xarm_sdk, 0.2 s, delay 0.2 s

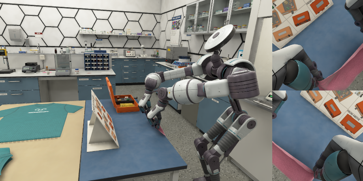R 662 29 869, -34 -7 -94, 89 30 -34, 0, tips 18 53 153, 27 66 156, 9 55 79. L 628 243 869, -34 -2 -94, -94 5 34, 0, tips 13 -60 150, 32 -56 152, 9 -56 79. Base. Camera 903 1322 1445, -10 -95 -28, -99 10 3
right.set_servo_cartesian([662.1, 29.5, 868.6, -159.9, -2.3, 108.0])
right.set_gripper_position(0)
right.move_thumb(18.4, 53.4, 152.8)
right.move_index(26.6, 65.8, 155.6)
right.move_middle(8.7, 55.5, 79.0)
left.set_servo_cartesian([627.8, 243.1, 869.1, 160.0, -2.3, -92.4])
left.set_gripper_position(0)
left.move_thumb(13.1, -59.9, 149.6)
left.move_index(31.8, -55.6, 152.5)
left.move_middle(8.7, -56.1, 78.8)
base.move(0.0, 0.0, 0.0)

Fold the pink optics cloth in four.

right.set_servo_cartesian([757.2, 41.7, 854.6, -161.8, -2.4, 107.6])
right.move_thumb(23.3, 71.2, 146.4)
right.move_index(28.4, 45.9, 147.9)
right.move_middle(8.7, 55.5, 79.2)
left.set_servo_cartesian([722.5, 254.4, 855.5, 161.9, -2.7, -92.4])
left.move_thumb(22.8, -69.3, 146.1)
left.move_index(28.5, -44.4, 146.8)
left.move_middle(8.7, -55.6, 78.9)
